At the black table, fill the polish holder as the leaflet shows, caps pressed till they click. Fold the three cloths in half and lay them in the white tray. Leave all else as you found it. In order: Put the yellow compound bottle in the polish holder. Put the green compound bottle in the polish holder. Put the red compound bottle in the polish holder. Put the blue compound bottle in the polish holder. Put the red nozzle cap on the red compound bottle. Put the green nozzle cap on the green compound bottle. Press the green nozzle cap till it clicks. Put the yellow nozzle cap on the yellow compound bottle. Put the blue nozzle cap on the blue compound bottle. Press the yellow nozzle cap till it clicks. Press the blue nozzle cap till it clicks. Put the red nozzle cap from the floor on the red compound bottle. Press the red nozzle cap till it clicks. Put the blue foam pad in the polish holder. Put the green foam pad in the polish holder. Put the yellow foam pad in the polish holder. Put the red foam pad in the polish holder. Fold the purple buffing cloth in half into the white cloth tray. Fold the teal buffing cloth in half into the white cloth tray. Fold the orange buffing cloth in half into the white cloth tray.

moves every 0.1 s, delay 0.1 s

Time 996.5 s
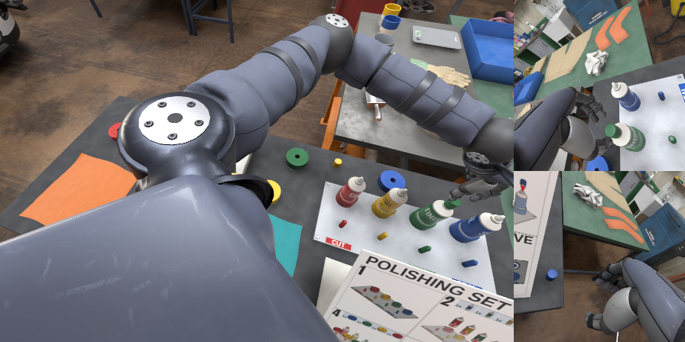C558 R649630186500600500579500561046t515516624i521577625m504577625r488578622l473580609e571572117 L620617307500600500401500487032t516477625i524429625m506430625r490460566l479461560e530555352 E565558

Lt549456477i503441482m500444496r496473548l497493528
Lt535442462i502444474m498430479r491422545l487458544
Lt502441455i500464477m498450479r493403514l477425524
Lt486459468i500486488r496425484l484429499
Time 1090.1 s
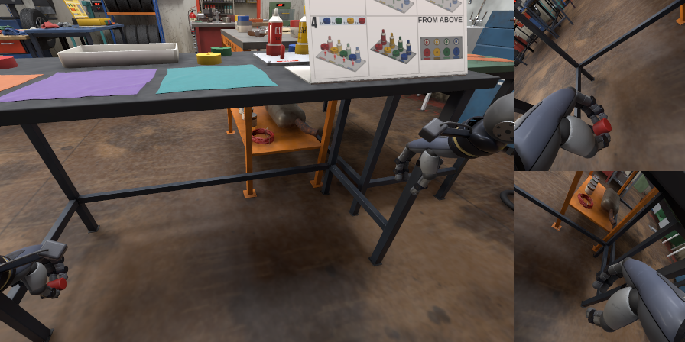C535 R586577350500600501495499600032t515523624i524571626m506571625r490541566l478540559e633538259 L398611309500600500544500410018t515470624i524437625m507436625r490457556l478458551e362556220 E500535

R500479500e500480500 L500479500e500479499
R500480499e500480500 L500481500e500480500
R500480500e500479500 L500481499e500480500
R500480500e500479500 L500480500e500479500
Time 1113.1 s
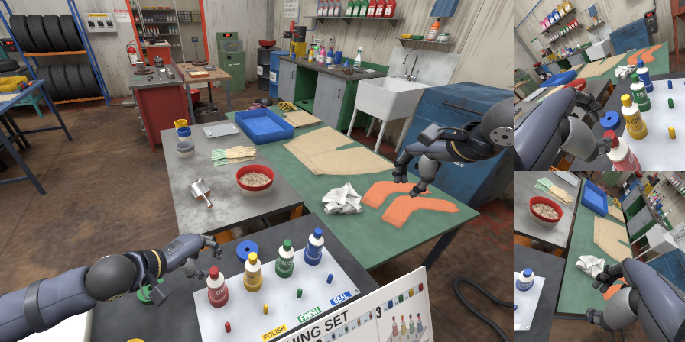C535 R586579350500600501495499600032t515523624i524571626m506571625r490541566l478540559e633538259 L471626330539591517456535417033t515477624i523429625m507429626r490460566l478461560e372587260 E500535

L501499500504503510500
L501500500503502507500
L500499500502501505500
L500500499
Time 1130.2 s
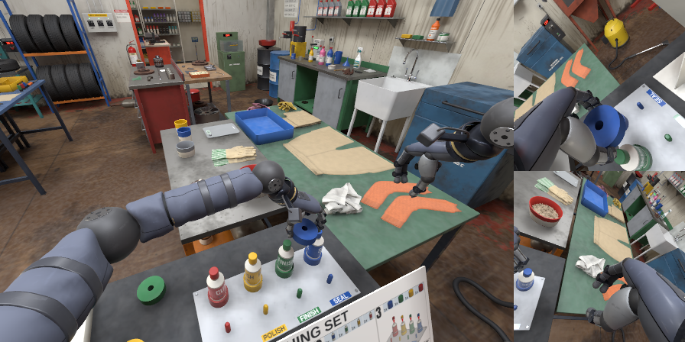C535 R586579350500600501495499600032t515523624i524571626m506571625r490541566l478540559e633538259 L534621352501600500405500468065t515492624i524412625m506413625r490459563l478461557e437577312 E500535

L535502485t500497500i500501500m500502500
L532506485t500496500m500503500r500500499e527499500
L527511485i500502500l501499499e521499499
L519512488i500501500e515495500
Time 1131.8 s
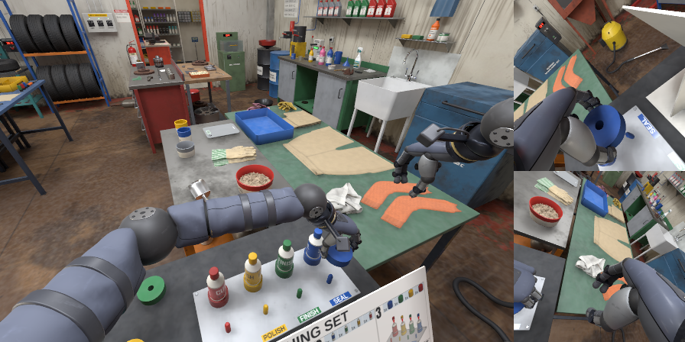C535 R586579350500600501495499600032t515523624i524571626m506571625r490541566l478540559e633538259 L553629342501600500405501468063t515491625i524413625m506414625r490459562l479460556e454577312 E500535

L500516498r500500497l500500498
L500518498t500492500l500500498
L500519498500500501500t500495500i500502500m500504500r500499498l500499498
L500519499t500496500i500501500m500503500
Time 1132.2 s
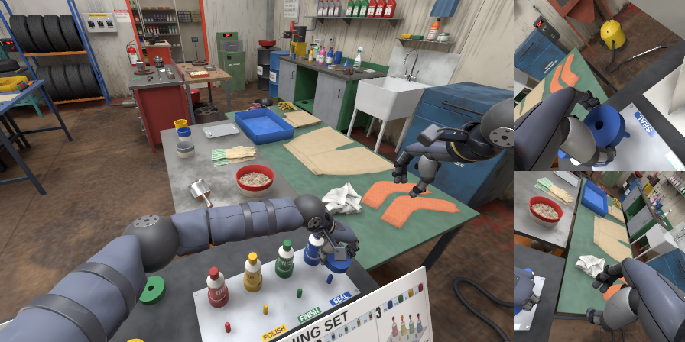C535 R586579350500600501495499600032t515523624i524571626m506571625r490541566l478540559e633538259 L554636341500600500405500469061t515490624i523414625m506414625r490460559l479460553e454580311 E500535

L500519498t500497500m500502500r500499501l500500501
L500519498t500498500i501500500r500500502l500501502
L500519498t500499500m500501500r500500503l500501503
L500517499i500499500r500501503
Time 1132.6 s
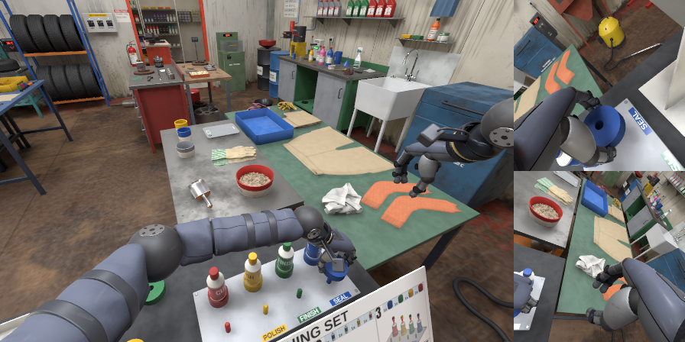C535 R586579350500600501495499600032t515523624i524571626m506571625r490541566l478540559e633538259 L554644341500600500405500468062t515491624i524414625m506414625r490459560l478460554e455585309 E500535

L500513499l501500502e502504498
L500510499t500499500r500500502e501502499
L500505499l501500502
hold
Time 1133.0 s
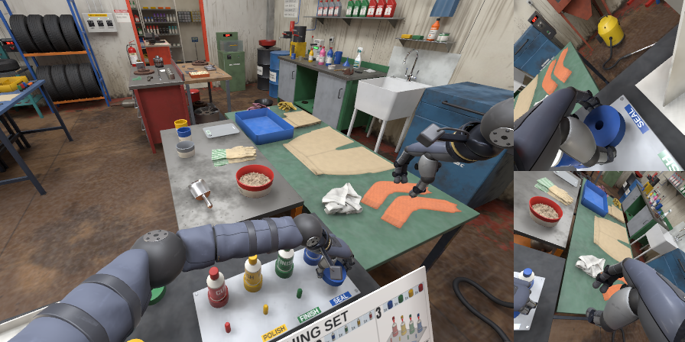C535 R586579350500600501495499600032t515523624i524571626m506571625r490541566l478540559e633538259 L554650340500600500405500468063t515491624i524413625m506414625r490459563l479460557e456587308 E500535

L499500500t500497500i500501500m500502500
Lt500496500m500503500r500500499l500500499
Lt500495500i500502500r500500498l500500498
hold
Lt500496500
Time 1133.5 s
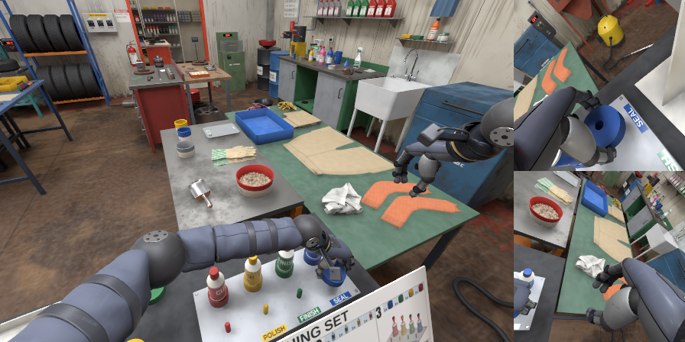C535 R586579350500600501495499600032t515523624i524571626m506571625r490541566l478540559e633538259 L554650340500600500405500468063t515491624i524413625m506414625r490459562l479460557e456587308 E500535

L501500501t500497500i500501500
L501502502
L502504502m500502500r500500501
L502505504t500498500l500500501
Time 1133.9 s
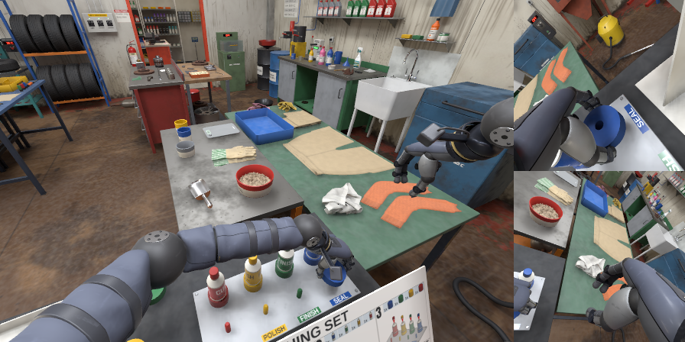C535 R586579350500600501495499600032t515523624i524571626m506571625r490541566l478540559e633538259 L554650340500600500405500468062t515491624i524413625m506414625r490459562l479460556e457588308 E500535

L503506504
L503507504i500500501r500500501
L502506503
L501505502t500497500i500501500
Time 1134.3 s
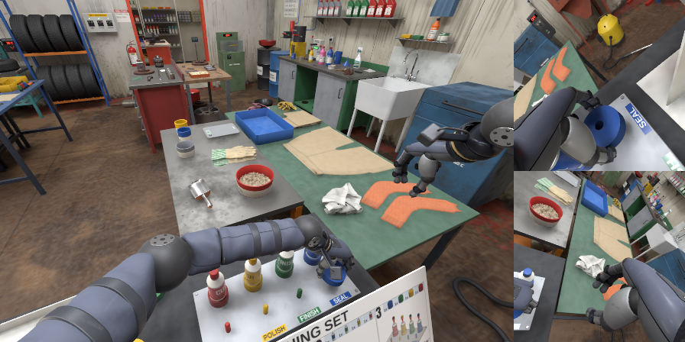C535 R586579350500600501495499600032t515523624i524571626m506571625r490541566l478540559e633538259 L555653342500600500405500468063t515491624i524413625m506414625r490459563l479460557e460589307 E500535

Lt500493500i500503499m500504499r499500500
Lt500491500i500504500m500506499r499500497l500500498
hold
Lt500493500i500502500m500504500l501499498
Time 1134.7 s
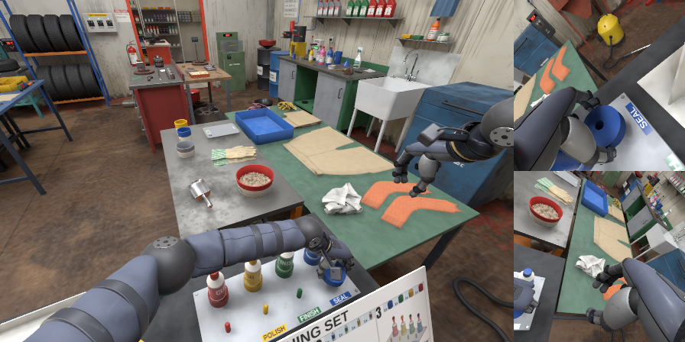C535 R586579350500600501495499600032t515523624i524571626m506571625r490541566l478540559e633538259 L555654343500600500405500468061t515491624i524414625m506414625r490459562l479460556e460590306 E500535

Lt500496500i500501500m500503500r500499498l500499498
L499501500t500497500r500499499l500500499
L499503500t500498500m500502500r500500501l500501501
L499504500i499500500r500500502l501501502
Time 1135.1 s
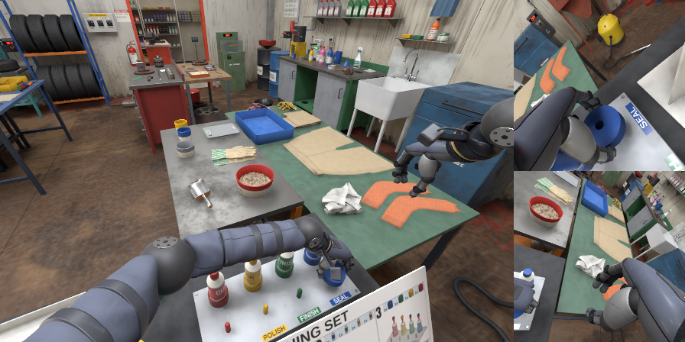C535 R586579350500600501495499600032t515523624i524571626m506571625r490541566l478540559e633538259 L555654343500600500405500468061t515490625i524414626m506415625r490459559l478459554e460590306 E500535

L500503499r500500503
L500503499r500500502l501500502
L500504500t500496500i500501500l500500501
L500504500m500503499r500500499
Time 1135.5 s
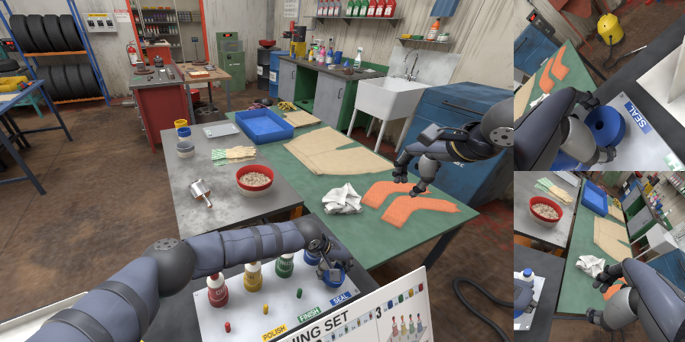C535 R586579350500600501495499600032t515523624i524571626m506571625r490541566l478540559e633538259 L555656343500600500405500468062t515491625i523414626m506414625r490459562l479460556e461590306 E500535

L500503500t500495500l500500499
L500502500
Lt500496500r500500499
hold
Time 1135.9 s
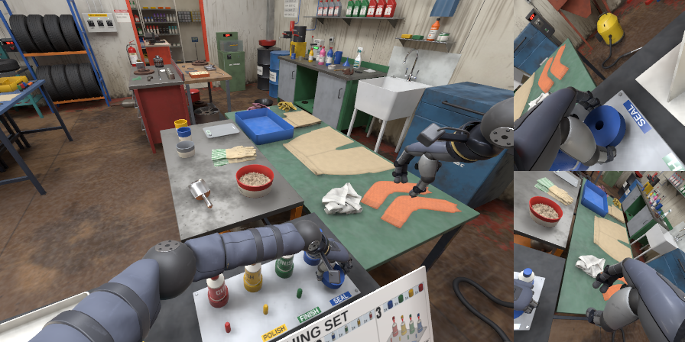C535 R586579350500600501495499600032t515523624i524571626m506571625r490541566l478540559e633538259 L555657343500600500405500468061t515491625i523414626m506415625r490459561l478460556e461591305 E500535

hold
L500500500
L500502500
L500504500
L500505499
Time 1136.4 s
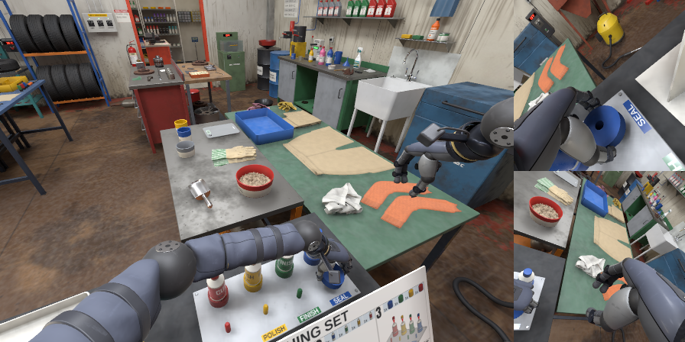C535 R586579350500600501495499600032t515523624i524571626m506571625r490541566l478540559e633538259 L555658343500600500405500468061t515491625i523414626m506415625r490459561l478460556e461591305 E500535

L500505499
L500505500
L499505500
L499505500t500497500r500500501
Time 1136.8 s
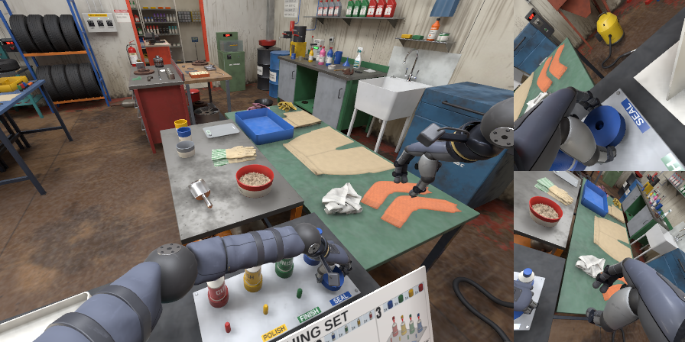C535 R586579350500600501495499600032t515523624i524571626m506571625r490541566l478540559e633538259 L555660343500600500405500468061t515491625i523414626m506415625r490459561l478460556e462592305 E500535

L499506500
L500505500
L500505500
L500505500
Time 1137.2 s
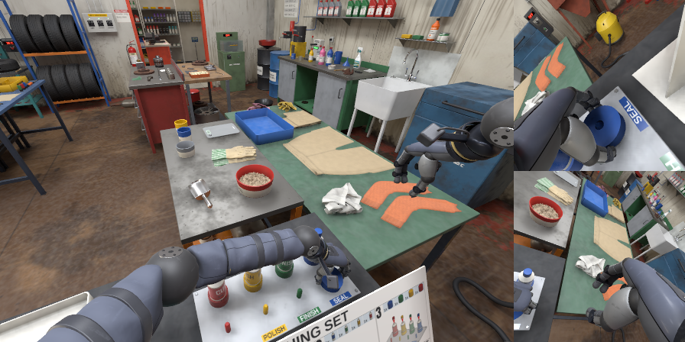C535 R586579350500600501495499600032t515523624i524571626m506571625r490541566l478540559e633538259 L555662343500600500405500468061t515491625i523414626m506415625r490459562l478460556e462594304 E500535

L500504500
L500502500
hold
hold
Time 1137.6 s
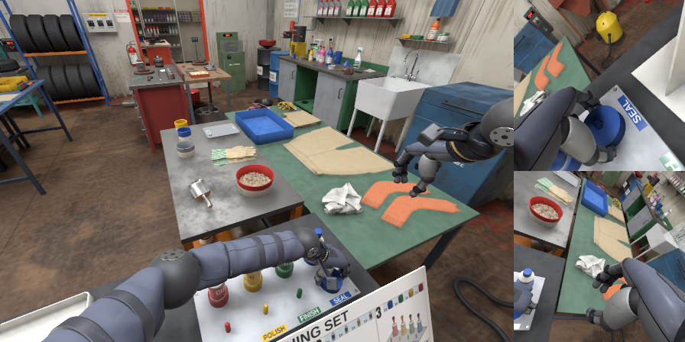C535 R586579350500600501495499600032t515523624i524571626m506571625r490541566l478540559e633538259 L555664343500600500405500468061t515491625i523414626m506415625r490459562l478460556e463595303 E500535

Lt500496500
Lt500498500m500501500
Lt500501500i500499500m500499500
Lt500502500i500498500m500498500
Lt500503500i500497500m500497500
Lt500504500i500496500m500496500
Lt500509500i500491500m500492500r500500501l500500501
Lt500511500i500491500m500490500r500500502l500500502
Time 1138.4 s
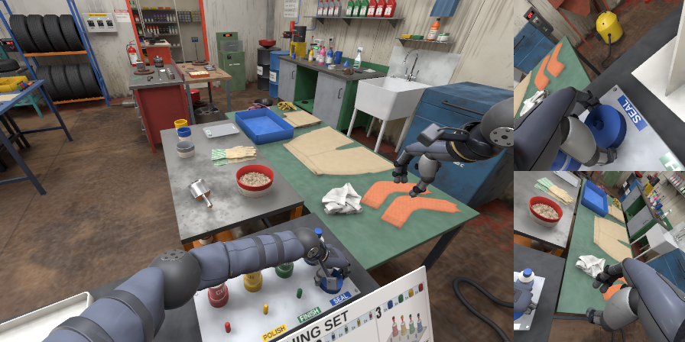C535 R586579350500600501495499600032t515523624i524571626m506571625r490541566l478540559e633538259 L555664343500600500405500468068t515494625i523411626m506411625r490459562l478460556e463595303 E500535

Lt500509500i500493500l501501502
Lr500500502l501501502
Lr500500502l500500502
Ll500500501
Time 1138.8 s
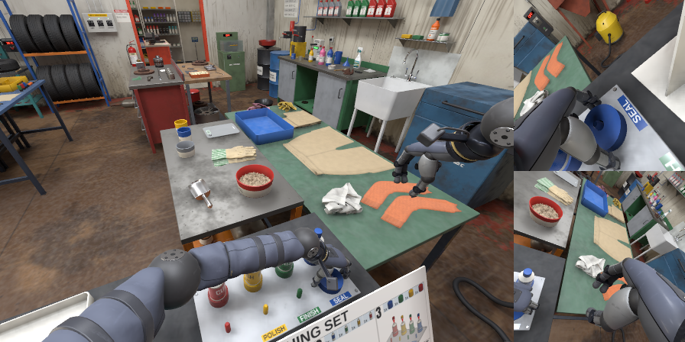C535 R586579350500600501495499600032t515523624i524571626m506571625r490541566l478540559e633538259 L555664343500600500405500468089t515505625i524401626m507401625r490459565l479461559e463595303 E500535

Lr500501501l500500501
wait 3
L500492500
L500483500
L499473500e491485510
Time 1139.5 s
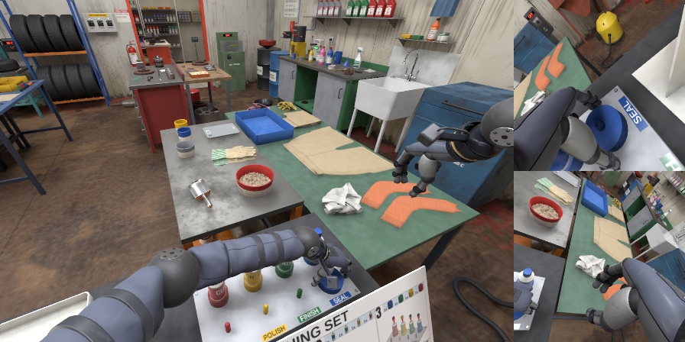C535 R586579350500600501495499600032t515523624i524571626m506571625r490541566l478540559e633538259 L555662343500600500405500468089t515505625i524401626m507401625r490460566l478461560e463594304 E500535

L497466499e489481512
L495460498e486479512
L492457497e483479511
L490456495e481479510
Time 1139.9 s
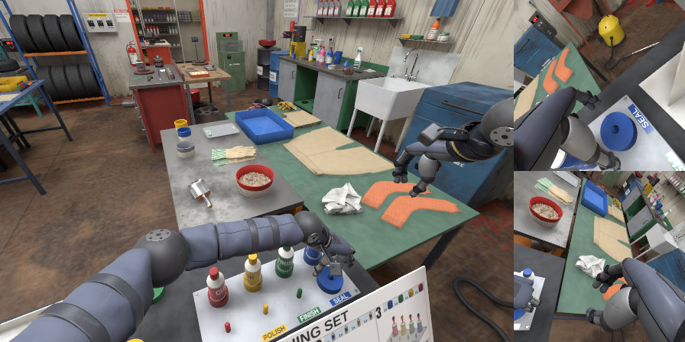C535 R586579350500600501495499600032t515523624i524571626m506571625r490541566l478540559e633538259 L554647342500600500405500468089t515505625i524401626m507401625r490460566l478461560e458587308 E500535

L487456495e480480509
L481460494499500500500e476481508
L474466494e469483506
L465478495499499500500e463488503
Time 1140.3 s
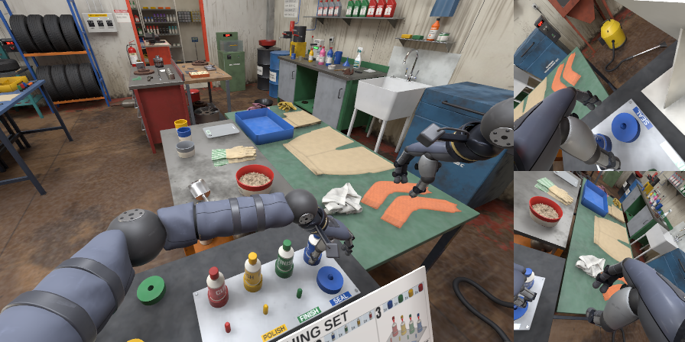C535 R585579350500600501495499600032t515523624i524571626m506571625r490541566l478540559e633538259 L547629340500600500405500468089t515505625i524401626m507401625r490460566l478461560e448578312 E500535

L458488496e457494499
L454495496500498500500e456497496
L454497496
L454498496499498501500
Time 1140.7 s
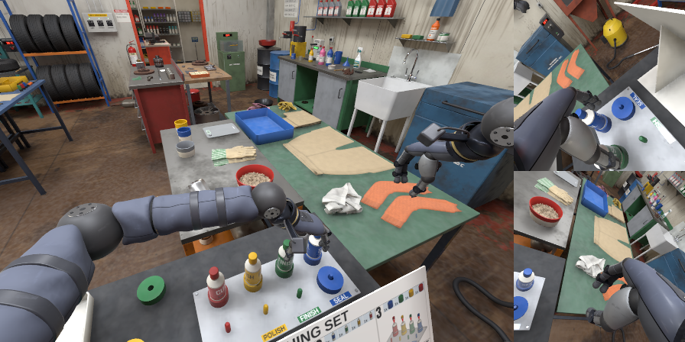C535 R586579350500600501495499600032t515523624i524571626m506571625r490541566l478540559e633538259 L529624338500600500406501466089t515505625i524401626m507401625r490460566l478461560e431574312 E500535

L455498496499498501500
L455499495
L455499495500499500500
L455498496499498500500e460494481
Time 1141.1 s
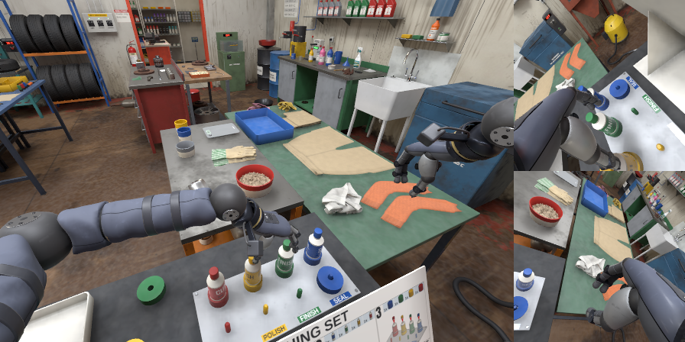C535 R586579350500600501495499600032t515523624i524571626m506571625r490541566l478540559e633538259 L509623336500600500407500464089t515505625i524401626m507401625r490460566l478461560e412574307 E500535

L454498496499498500500e462493479
L454498496500498500500e463495476
L455498496500498500500e464494474
L455498496
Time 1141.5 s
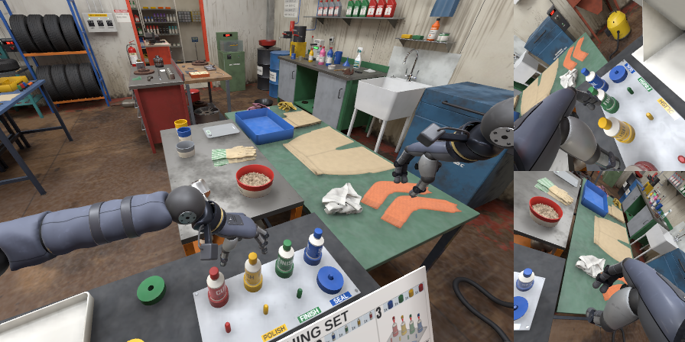C535 R586579350500600501495499600032t515523624i524571626m506571625r490541566l478540559e633538259 L489622334500600500408500461089t515505625i524401626m507401625r490460566l478461560e395572297 E500535

L455498496499498501500
L455500496
L455502497500498500500
L455507499500498500500
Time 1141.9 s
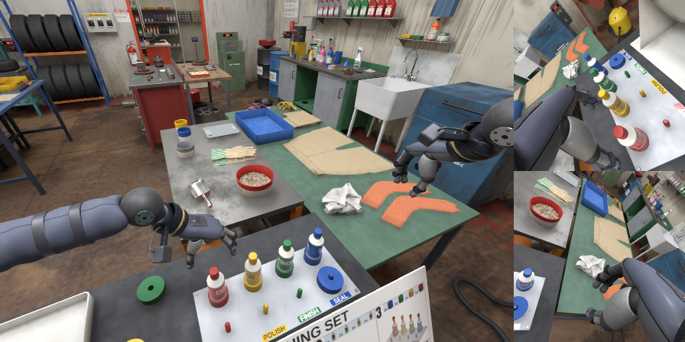C535 R586579350500600501495499600032t515523624i524571626m506571625r490541566l478540559e633538259 L470622332500600500409500459089t515505625i524401626m507401625r490460566l478461560e381570284 E500535

L456512501500498500500
L458518503500498500500
L460521504500497501500
L461521504
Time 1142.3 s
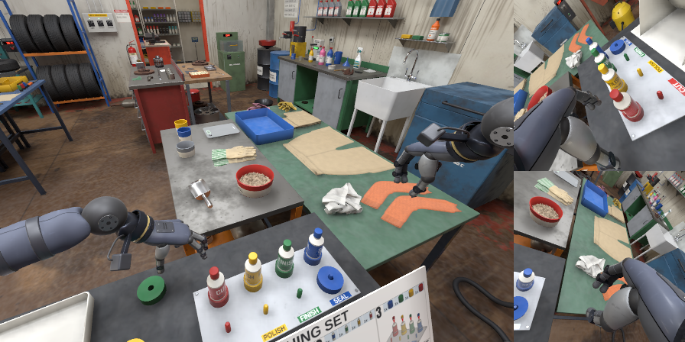C535 R586579350500600501495499600032t515523624i524571626m506571625r490541566l478540559e633538259 L451628333500600500410500455089t515505625i524401626m507401625r490460566l478461560e372569271 E500535

L460521504500498500500e491497482
L459522504500497500500
L460522504500497500500
L463525503499498500500
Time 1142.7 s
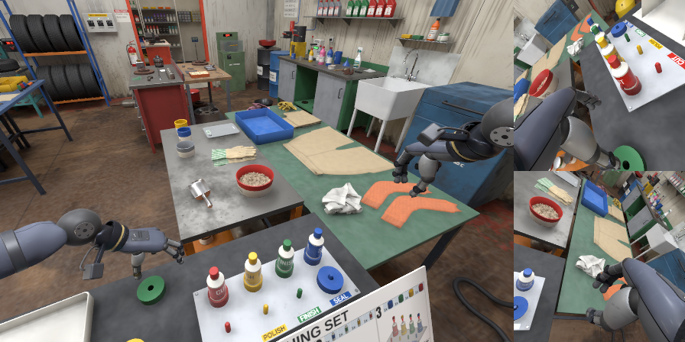C535 R586579350500600501495499600032t515523624i524571626m506571625r490541566l478540559e633538259 L434637335500600500412500452089t515505625i524401626m507401625r490460566l478461560e368569263 E500535

L468529504500498500500
L478532503
L489533501
L497528500
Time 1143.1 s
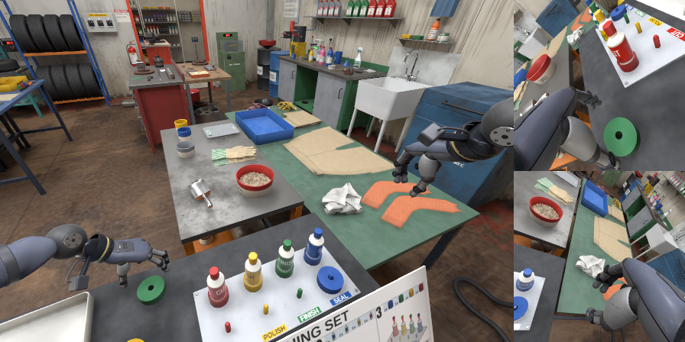C535 R586579350500600501495499600032t515523624i524571626m506571625r490541566l478540559e633538259 L422650336501600500413500450089t515505625i524401626m507401625r490460566l478461560e368572260 E500535

L500520500
L500510500
hold
hold
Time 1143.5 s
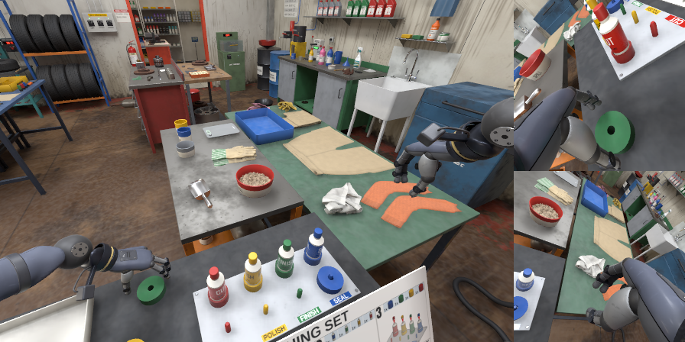C535 R586579350500600501495499600032t515523624i524571626m506571625r490541566l478540559e633538259 L421657336500600500413500450089t515505625i524401626m507401625r490460566l478461560e369575262 E500535

hold
L500501499
L500503499
L500505499
L501506499
L501506499500499501500
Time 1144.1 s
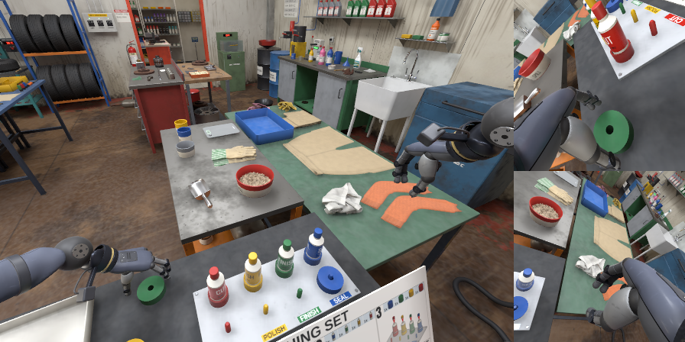C535 R586579350500600501495499600032t515523624i524571626m506571625r490541566l478540559e633538259 L421658336500600500413500450089t515505625i524401626m507401625r490460566l478461560e369576262 E500535

L500505499
L500505500
L500506500
L500506500
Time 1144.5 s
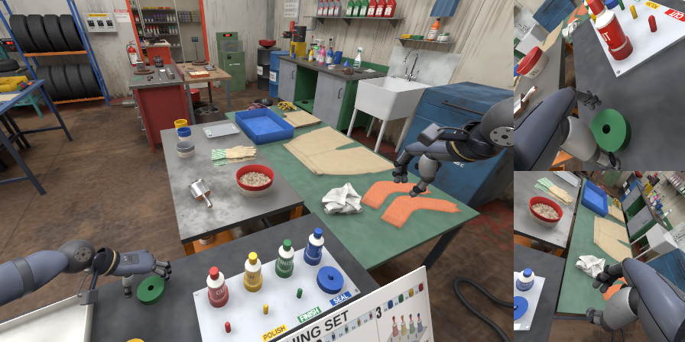C535 R586579350500600501495499600032t515523624i524571626m506571625r490541566l478540559e633538259 L422661335499600500414499449089t515505625i524401626m507401625r490460566l478461560e369577262 E500535

L500505500
L500505500
L500506499
L500506499
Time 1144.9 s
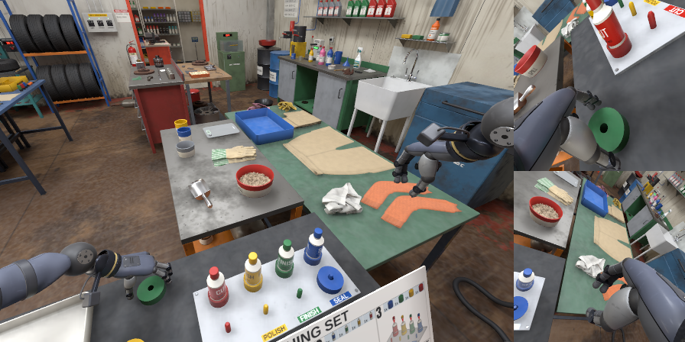C535 R586579350500600501495499600032t515523624i524571626m506571625r490541566l478540559e633538259 L422663335500600500414499449089t515505625i524401626m507401625r490460566l478461560e370578263 E500535

L500505500
L500505500e501500502
L500505500e501500502
L500503500e501500502
